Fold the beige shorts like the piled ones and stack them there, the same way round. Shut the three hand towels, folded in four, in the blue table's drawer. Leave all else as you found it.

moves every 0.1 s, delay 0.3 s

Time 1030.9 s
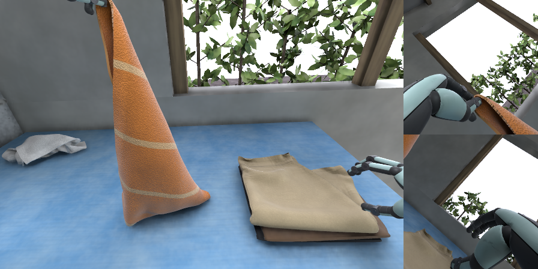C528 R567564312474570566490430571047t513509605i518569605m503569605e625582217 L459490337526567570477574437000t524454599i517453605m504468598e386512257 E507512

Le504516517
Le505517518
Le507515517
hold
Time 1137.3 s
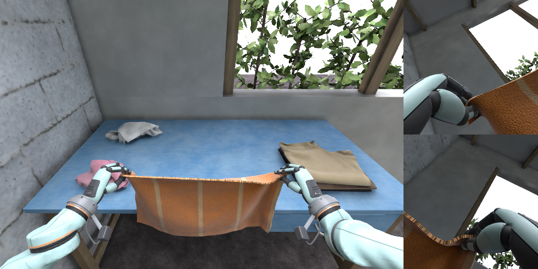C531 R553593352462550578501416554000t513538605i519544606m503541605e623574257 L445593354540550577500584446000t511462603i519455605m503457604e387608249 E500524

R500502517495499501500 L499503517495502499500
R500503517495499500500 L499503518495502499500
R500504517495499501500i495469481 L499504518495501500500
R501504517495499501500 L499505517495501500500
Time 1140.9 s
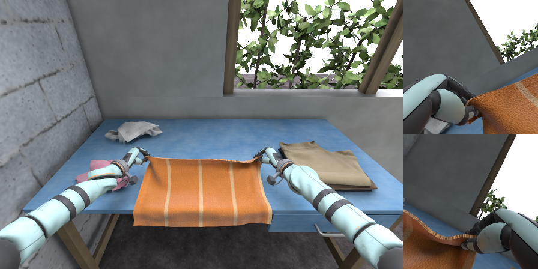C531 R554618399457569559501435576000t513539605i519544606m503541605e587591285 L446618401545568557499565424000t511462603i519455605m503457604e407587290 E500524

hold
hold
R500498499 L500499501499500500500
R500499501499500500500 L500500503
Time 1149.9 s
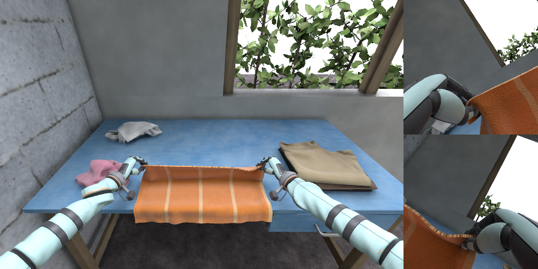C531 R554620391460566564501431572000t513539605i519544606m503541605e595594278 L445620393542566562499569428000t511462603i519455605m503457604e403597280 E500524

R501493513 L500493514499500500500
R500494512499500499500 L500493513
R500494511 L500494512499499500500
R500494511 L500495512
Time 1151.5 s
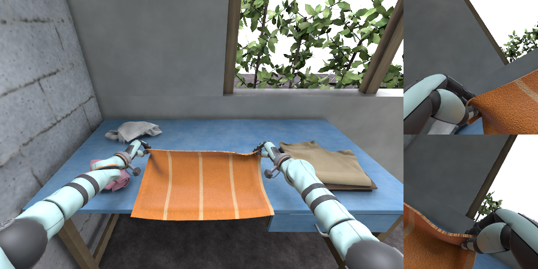C531 R554616406460568562501433574000t514539605i519544606m503541605e575592289 L445615409542568561499567426000t511462603i519455605m503457604e417582296 E500524

R500497497
hold
hold
hold
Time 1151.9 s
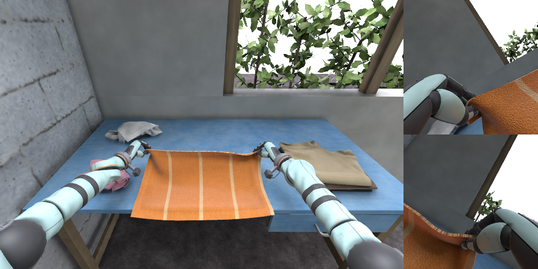C531 R554616405460568562501433574000t514539605i519544606m503541605e576593289 L445616409542568561499567426000t511462603i519455605m503457604e416583296 E500524

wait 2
R500500496 L500501495
R500504495 L500505493499499500500
R500508493500501499500 L500510491
R499510491 L500512488500499501500
R500509489500501499500 L501511487
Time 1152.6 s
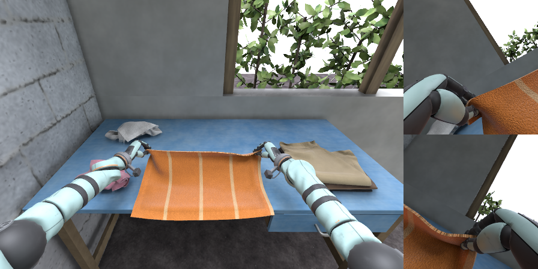C531 R555617405460568562501433574000t514539605i519544606m503541605e576594288 L445617408541568561499567426000t511462603i519455605m503457604e415584295 E500524

R500507488500501499500 L501509486501499501500
R501504487500501499500 L501505485
R500501486 L500502485
R500499484501500500500 L500500484501500500500
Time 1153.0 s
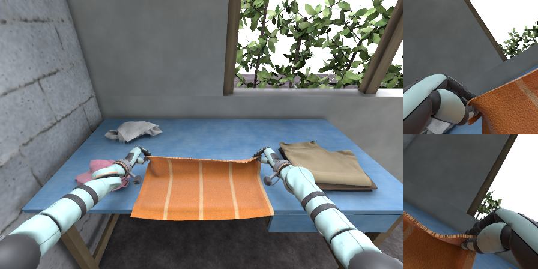C531 R555622402462568563501433574000t514539605i519544606m503541605e578598285 L445622404540569561499567426000t511461602i519455605m503457604e413591290 E500524

R499498482 L500500482
R499498481501500500500 L500500482501500500500
R499498480501500500500 L500499482502500500500
R499499479 L500500481
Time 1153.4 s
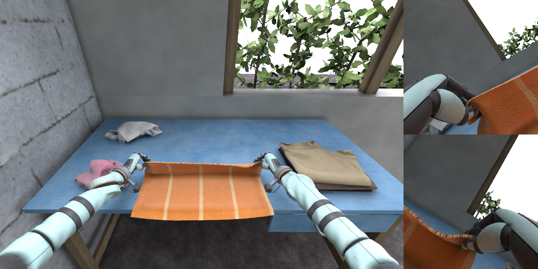C531 R555624396463568564501432573000t514539605i519544606m503541605e587597280 L445624398539568562499567426000t511462602i519455605m503458604e407597283 E500524

R500499480501500500500 L500500481
R500499481502499500500 L501500482502501500500
R499501482502499500500 L501501483503501500500
R499501483503500500500 L500503483504500500500
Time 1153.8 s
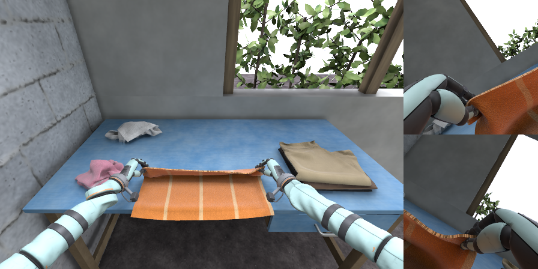C531 R554624388464567565502431572000t514539605i519544606m503541605e598591277 L445624390538567563499569427000t511462602i519455605m503458604e403603276 E500524

R499502483504500500500 L500503483504500500500
R500503483504500500500 L500504483504500500500
R500504483504500500500e501516485 L500504484504500499500
R499505483504500500500e500515485 L500504484504500499500
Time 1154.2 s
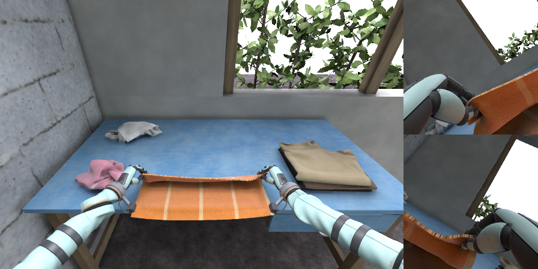C531 R554625381464564567501428569000t514539605i519544606m503541605e602594272 L445626383538565566499572430000t511462603i519455605m503458604e403610268 E500524

R499505483504500500500 L500505484504500500500
R499505484504499500500 L500506484504500500500
R500506484503500500500 L500507484504500500500
R499506484503500500500 L500507485504500500500
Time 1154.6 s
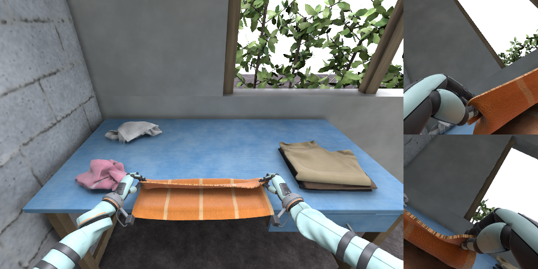C531 R554628374464560571501424565000t514539605i519544606m503541605e603600265 L445628376539560570499576435000t511462603i519455605m503458604e405615260 E500524

R499507485503500500500 L500507485503500500500
R499508486503500500500 L500508486503500500500
R499509486503500500500 L500509486
R500510487 L500510487502500500500
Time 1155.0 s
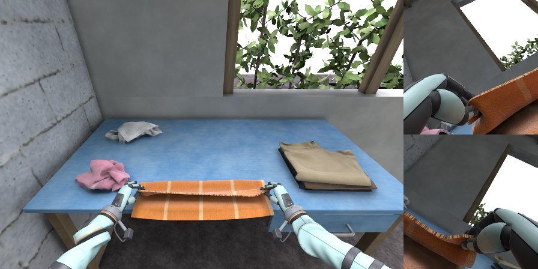C531 R554631368464557574501421561000t514539605i519544606m503541605e604603260 L445632370539557573499579439000t511462602i519455605m503458604e407620253 E500524

R500510489 L500510489
R500507492 L500508491
R500504494 L500505494e505503496
Le504502499
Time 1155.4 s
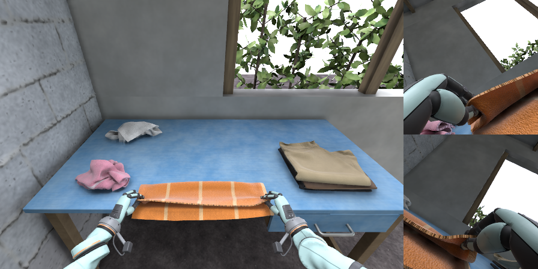C531 R554636362464555576501419559000t514539605i519544606m503541605e604605257 L445636365539554575499581441000t510462602i519455605m503458604e410623248 E500524

hold
R500499499 L499499499
hold
hold
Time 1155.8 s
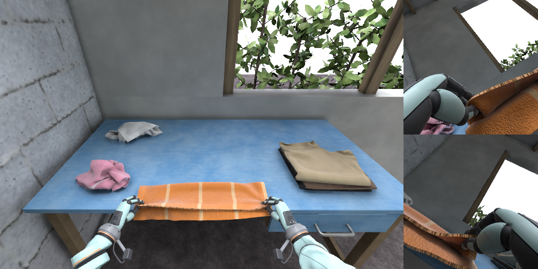C531 R554638361464555576501419559000t513539605i519544606m503541605e604606256 L445639363539554575499581441000t510461602i519455605m503458604e411624247 E500524

hold
R499499500
L499498500
R500498500
L500499500
hold
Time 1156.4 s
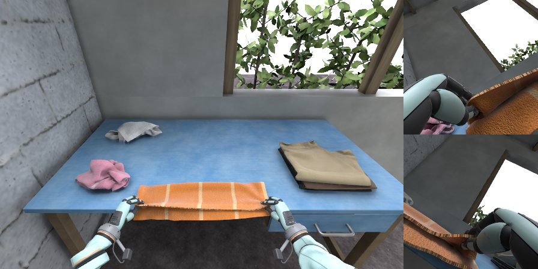C531 R554639361464555576501419559000t513539605i519544606m503541605e604606256 L445639363539554575499581441000t510461602i519455605m503458604e411624247 E500524

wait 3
R500499498 L499499498
R500499497501500500500 L499499496
R500499496 L499500495501500500500
R500500495501500500500 L500501494
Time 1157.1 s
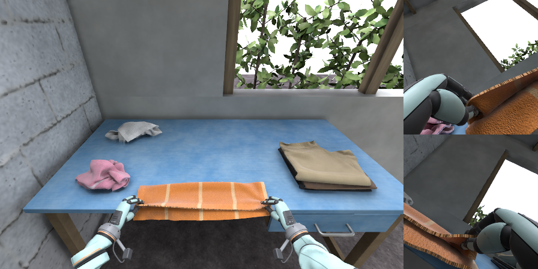C531 R554639361464555576501419559000t514539605i519544606m503541605e604606256 L445639363539554575499581441000t510461602i519455605m503458604e411624247 E500524

R500500495502500500500 L500501493501500500500
R500499495 L500500493
R500499495501500500500 L500501493501500500500
R500499496501500500500 L499501493502500500500
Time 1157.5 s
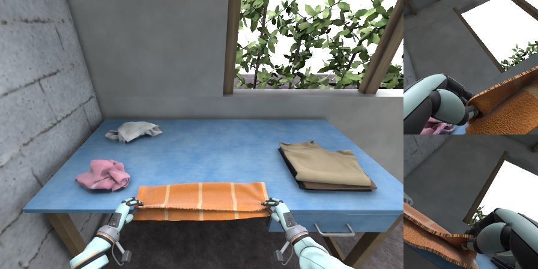C531 R554639359464554576501418558000t514539605i519544606m503541605e604606255 L444639361538554575499582442000t510461602i519455605m503458604e411625244 E500524

R500500496501500500500 L499500495
R500499497501500500500 L500500497
hold
hold
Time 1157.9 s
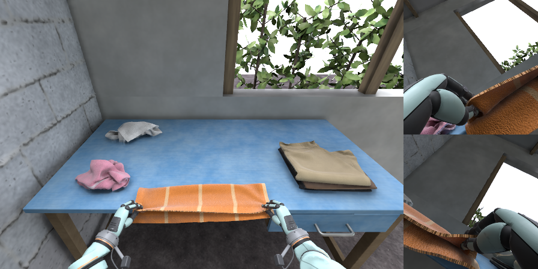C531 R554639358464552577501417556000t513539605i519544606m503541605e605607254 L444640359538552576499583444000t510461602i519455605m503458604e412626242 E500524

hold
hold
Rt506539474i495471483m501486491 Lt508467477i496526484
R500498500t503528484i496478488m501491494 L499498500t506477487i497518490m501507496
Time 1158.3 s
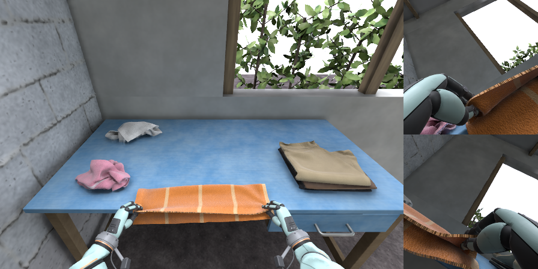C531 R554640358464552577501417556000t513539605i519544606m503541605e605607254 L444640358538552576499583444000t510461602i519455605m503458604e412626242 E500524

R500497501t500505496i498495497m500502498 L499497501t503498499i498503498m501497500
R499496501t499497500i499499499m500502500 L500497501t502506502i499498500m501496501
R500495501t499490500i498504499m501509500 L500496501t503514502i499492500m501489501
R500495500t500494500i499499499m501503500 L500495501t502511502i499497500m501494501
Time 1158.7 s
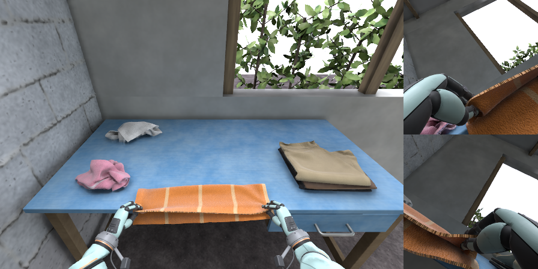C531 R554639358464552577501417556000t513538605i519545606m502541605e605607254 L444640359538552576499583444000t510462603i519455605m502457604e412626242 E500524

R500496500t500490499i499504498m501508499 L500496501t502516501i498493499m501489501
R499496501t500497500i500502500m501502500 L500496501t500505500i498498499m501493501
R499496501t500494500i500507500m500507500 L499496501t500506500i498493499m502487501
R500496500t500498500i500504500m500503500 L499496500t499501500i498497499m502491501
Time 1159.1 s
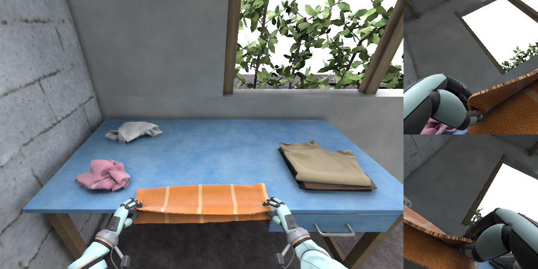C531 R554638358464552577501417556005t513530604i518547605m503548605e605606254 L444639359538552576499583444013t513473604i518447606m503449605e411626243 E500524

R500496500t500492500i500509500m500508500 L500496500t499504500i498495498m502488500
hold
R499497500m500505500 Li498500499
Li498503500m501495502
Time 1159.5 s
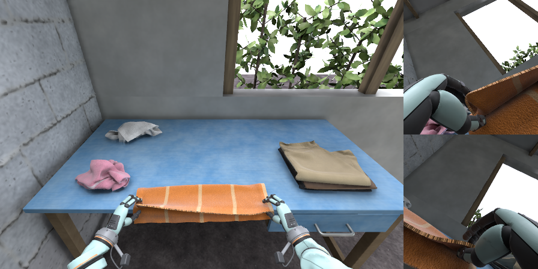C531 R554637359464552577501417556016t513525604i518554605m504554605e605606255 L444638360538552576499583444027t513478604i518438605m504440604e411625243 E500524

R500498499 Li498506500m501497502
Li498507500m501498502
Li498509499m501499502
Li498509499m501499502
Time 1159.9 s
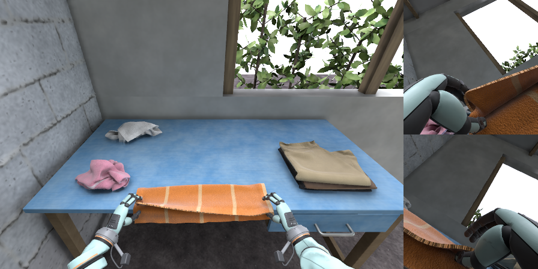C531 R554637359464552577501417556027t513520604i518559605m504559605e605606255 L444638360538552576499583444032t512480604i518435605m504437605e411625243 E500524

L499498499t501492498i499506499m501500500
R501498499 L497498499t500501500i500502500m500500501
R504498498t500499500i500501500m500501500 L496498498i500502500
R506499496 L494499497t500505501i499502500m500498501
R506499495t500498500i500502500m500502500 L493499496t500504501i499502500m500497501
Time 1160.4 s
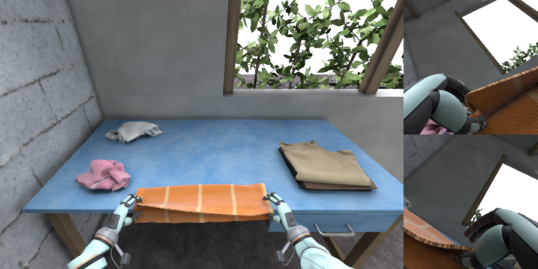C531 R554637359464552577501417556027t513519604i518559605m504559605e605606255 L444638360538552576499583444026t513478604i518438605m503441604e411625243 E500524

R506498494 L492498495
R507498493t500498500i500502500m500502500 L492498494t500502500i499501499m500496500
R508498493i500501500 L492498493m501496500
R508498493t500498500i500502500m500502500 L492499493t500502499i498501499m501495500
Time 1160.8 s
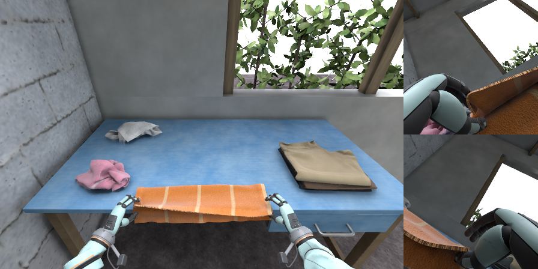C531 R557637358464552577501417556029t512518604i518560605m504560605e607605253 L441638359538552576499583444030t513482605i518438606m503440605e408625242 E500524

R508498492i500501500 L492499493t500501500m501495501
R508498490t500497500i500502500m500502500 L492498491t500502500i498500500m501493501
R508497489 L492497490
R508496488t500497500i500503500m500503500 L491496489t500503500i498500500m501492501
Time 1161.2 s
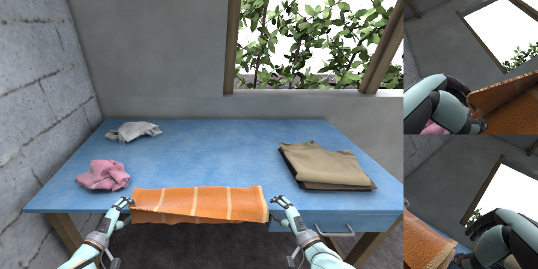C531 R560637355464552577501417556033t512517604i518562605m504562605e610603250 L438638356538552576499583444034t512484604i518436605m503438605e406624239 E500524

R509496486m500502500 L491495487m501493501
R508496487m500502500 L493496488m501493500
R506497490 L495497491
R503497494 L497498495i498504499
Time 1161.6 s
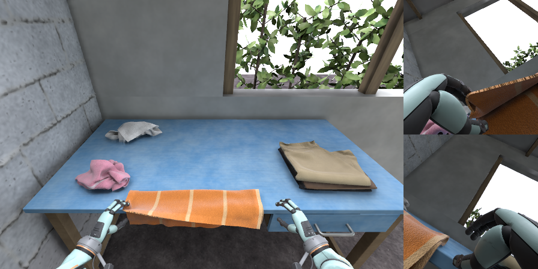C531 R564636350464552577501417556038t512514604i518565605m504565605e614601246 L434637352538552576499583444040t512486604i518432606m503435605e403623234 E500524

L498498498i498505499m502495501
Li498506499
Li498507499
Lm502496501
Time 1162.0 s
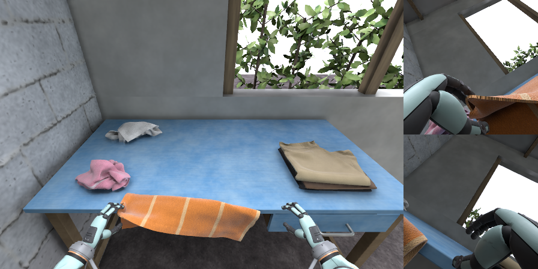C531 R566635347464552577501417556040t512513604i518566605m504566605e615600244 L432636349538552576499583444043t512487604i518431605m503433605e401623233 E500524

Li498507499
Li498507500m502496501
hold
hold
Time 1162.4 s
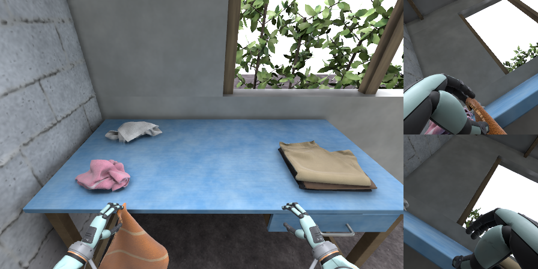C531 R566635347464552577501417556040t512513604i518566605m504566605e615600244 L432636349538552576499583444042t512487604i518432605m503433605e401623232 E500524

hold
Lt501496500i499502499m501503500
Lt501495500i500501500m500505500
Li499500500m500505500
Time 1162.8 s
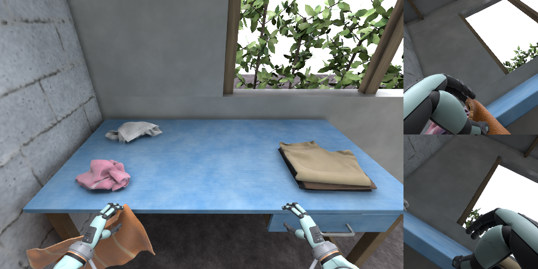C531 R566635347464552577501417556040t512513604i518566605m504566605e615600244 L432636349538552576499583444041t512487604i518433606m503434605e401623232 E500524

Lt500496500i500498500m500505500
Lt500496500m501505500
Lm501506500
Lt500496500m501506500
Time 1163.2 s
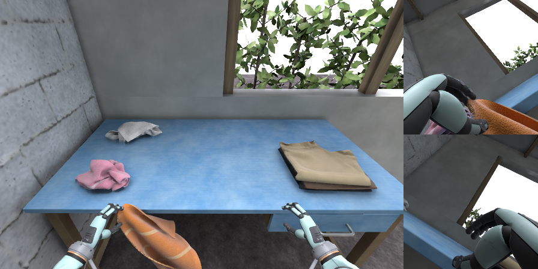C531 R566635347464552577501417556040t512513604i518566605m504566605e615600244 L432636349538552576499583444034t513483604i518435605m503438605e401623232 E500524

Lt500496500m500505500
Lm500506500
Lt500496500m500506500
Lm500506500
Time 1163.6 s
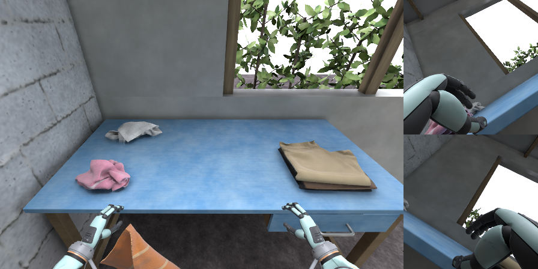C531 R566635347464552577501417556040t512513604i518566605m504566605e615600244 L432636349538552576499583444028t513479604i518433605m504444606e401623232 E500524

Lt500497500m500506500
Lt500496500m500506500
Lm500506499
Lt499496500
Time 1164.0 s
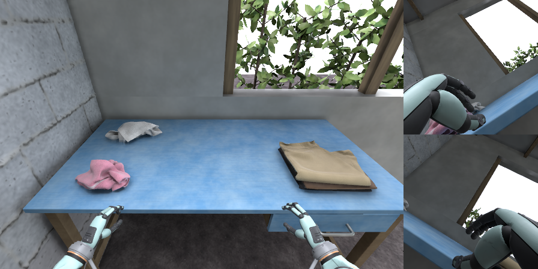C531 R566635347464552577501417556040t512513604i518566605m504566605e615600244 L432636349538552576499583444020t513475604i518433605m504451606e401623232 E500524

Lt499496500m500503500
Lt500496500
Lt500496500
Lt500496500
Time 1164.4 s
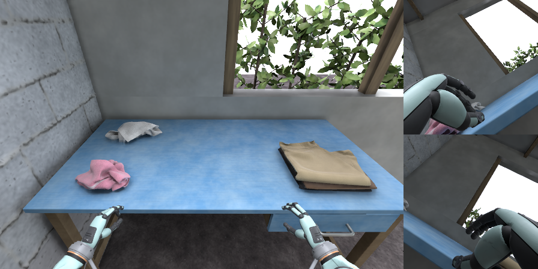C531 R566635347464552577501417556040t512513604i518566605m504566605e615600244 L432636349538552576499583444013t513471604i518433605m504457605e401623232 E500524

Lt500496500
Lt500496500
Lt501488495i499509499m500504497
Lt500499500i500501500m500500499
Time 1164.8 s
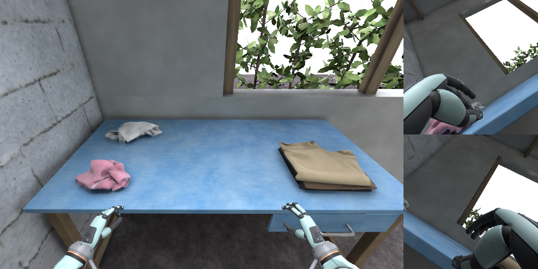C531 R566635347464552577501417556040t512513604i518566605m504566605e615600244 L432636349538552576499583444008t513467605i518433605m504458606e401623232 E500524

Lt500499500i500505500
Li500504501
Li500504500
Li500505500
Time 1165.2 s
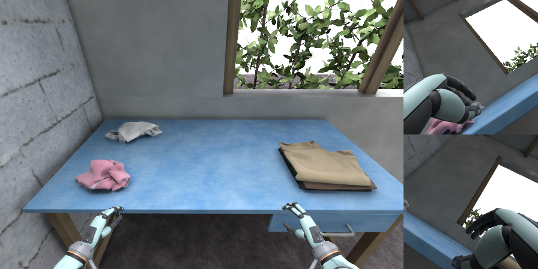C531 R566635347464552577501417556040t512513604i518566605m504566605e615600244 L432636349538552576499583444001t514461603i518437605m504459605e401623232 E500524

Li500506500
Li500505500
Li500505500
Li500506500
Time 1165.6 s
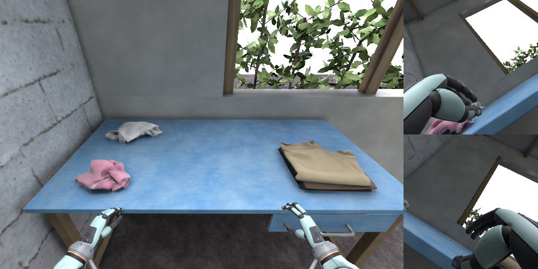C531 R566635347464552577501417556040t512513604i518566605m504566605e615600244 L432636349538552576499583444000t514462604i518442605m504458605e401623232 E500524

hold
Li500505500
Li500506500 E502505
Li500506500 E511526
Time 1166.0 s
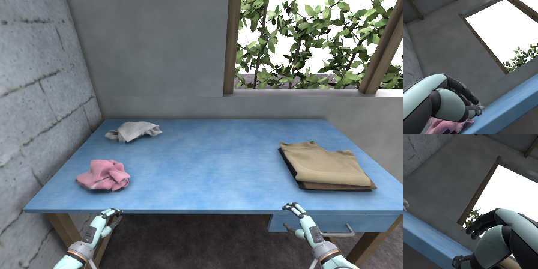C531 R566635347464552577501417556040t512513604i518566605m504566605e615600244 L432636349538552576499583444000t514462604i518448606m504458605e401623232 E500524

Li500506499 E524557
Lt500489495i499509496m500504498 E537587
Lt503473486i498518490m501509495 E544603
Lt506462474i498525484m501513492 E543598
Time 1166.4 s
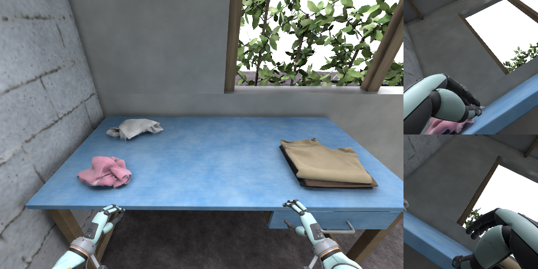C534 R569634346466552578502417556040t512513604i518566605m504566605e616598241 L435635351540552575498583444000t514463604i518454606m504458605e401621235 E502528

Lt506463473i498526484m500513492 E532574
Lt505466474i498524485m498512492
hold
Lt506470475i499521486
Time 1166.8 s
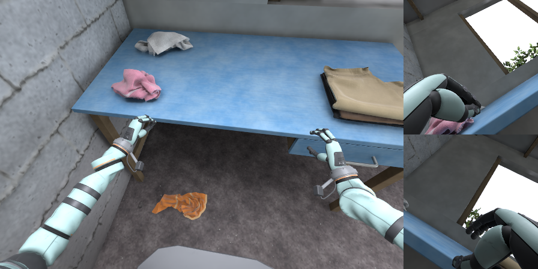C558 R589626337480552583512417555040t512513604i518566605m504566605e617591226 L458627366553552567488583445000t513458603i518456605m505459604e405614258 E512551

Lt505471475i499520487m499511493
Lm499511494
Lt504471475i500519488
Lt504472475i501519488
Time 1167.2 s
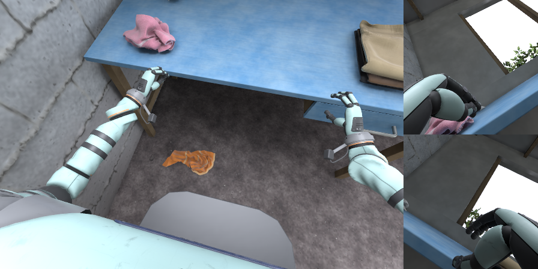C563 R594625334484552584515417554040t512513604i518566605m504566605e616589223 L464626369556552565485583446000t512456602i518458604m504460604e406612264 E514557

R500500499 L500500499t502476480i501517491m498508496
R500504499e500505501 L500504499t500483486i502513494m496505498e501505500
R500509499e499513499 L500509499t498489491i504509497m496501500e500510501
R500514499e498521497 L499514499t497497495i503503500m496498502e498515501
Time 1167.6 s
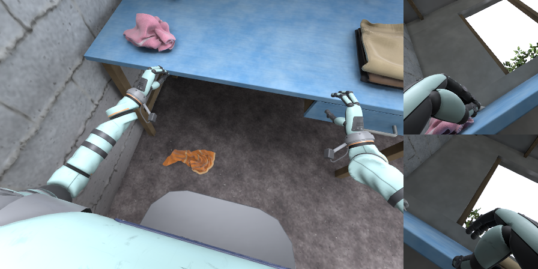C563 R594625334484552584515417554040t512513604i518566605m504566605e616589223 L464626369556552565485583446000t513458601i516455605m505461603e406612264 E514557

R499517500500500500500e498525497 L499518499t498513504i500490505m499495504e497519502
R499522500e498528498 L500522500499500500500t498516507i500489505e498522502
R500526499e498529499 L500525500e500524502
R500523499500500500500e499528499 L499523499i499499501e500523501
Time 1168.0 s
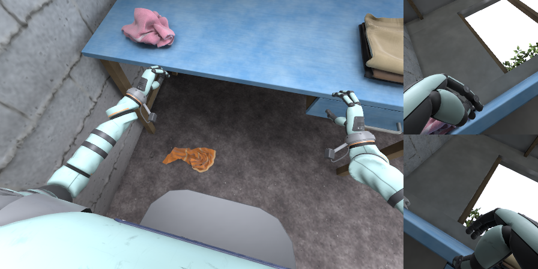C564 R593625333484552584515417554040t512513604i518566605m504566605e615590220 L464626367556552564485583446000t512449593i520462602m502462604e405612262 E514557

R500519499e500526498 L499520499t501494498i498508497m501503498e499522501
R499518499e500525499 L500519499t504477489i497519490m501509494e498522502
R499520499e500525500 L500519499t507465479i497525484m502513491e498522502
R499518500e501525499 L499518499i500521485e498522502
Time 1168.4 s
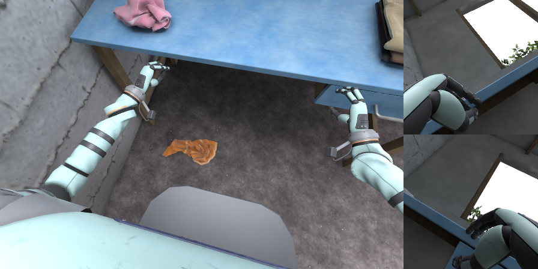C567 R592626327483553583515418555040t512513604i518566605m504566605e613591214 L462626362556553564485582445000t510464600i521451607m501458607e403611256 E514557

R500518500500500500500e501525499 L500519499t506475484i503515490m503513492e498523501
R500520499e501526499 L500521499t504486490i501506497m501514492e499524502
R500519499e501526499 L500518500t502494496i503499502m497512495e498524502
R499518499e501526499 L499518500t501501499i504495504m498509496e498524502
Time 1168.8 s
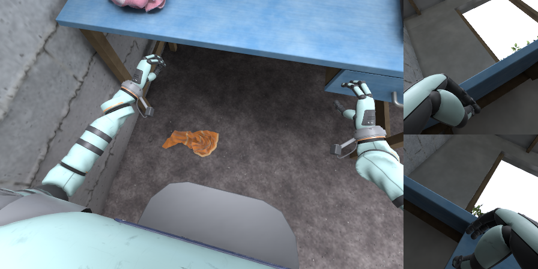C570 R590623321483553583514418555040t512513604i518566605m504566605e612592206 L460624355555553564485582445000t509453597i516465600m505453608e400610250 E514557

R499519499e500526500 L499520499t502507503i505492505m501506498e499524501
R500520500e500526500 L500520499t500509503i502492504m502503499e499523501
R500518500e500525500 L500517500e498523502
R499517499e501525499 L500517500500500500500i500498501e498523502
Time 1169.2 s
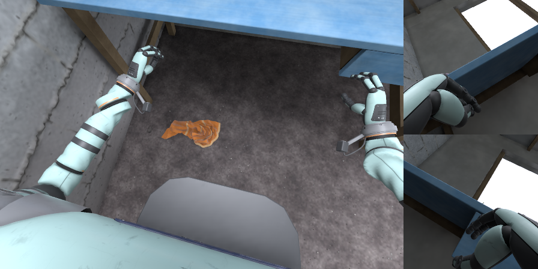C573 R587620314483553583514418555040t512513604i518566605m504566605e610591199 L457620347555553564486582444000t510455597i519460604m501457607e397607242 E514557

R499517499e500526499 L500517499m501501499e498524502
R500518500e500527499 L500518499e498524501
R500518500e500527500 L500519499i499501500m501501499e499524502
R499517499e500526499 L500517499t498501501i499501499e499524502
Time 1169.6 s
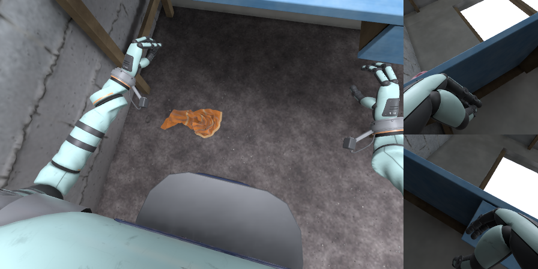C577 R585615307482553583514418556040t512513604i518566605m504566605e609589192 L455616340555554564486582444000t511460599i520454607m502458607e394604235 E514557

R499516499e499526499 L500516500i499502499m500502499e499524502
R500515500e498527499 L499515500501500499500t498500501i499502499e499523502
R499512500e498526498 L500512499e498522502
R499507499502500500500e497524497 L500508499e497520502
